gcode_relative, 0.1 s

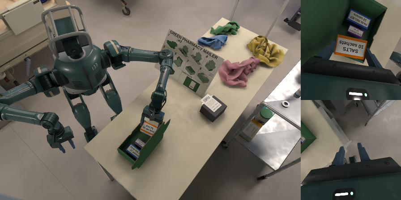R 459 -244 175, 31 -1 -95, -4 -100 -1, 40. L 539 185 120, 24 -38 -89, -83 -55 1, 89. Base. Camera 994 -70 1248, -46 26 -85, 49 87 0

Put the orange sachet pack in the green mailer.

T2 G91 G1 X2.7 Y-7.7 Z-0.4 A-0.1 B-0.3 C-3.4 S86.0
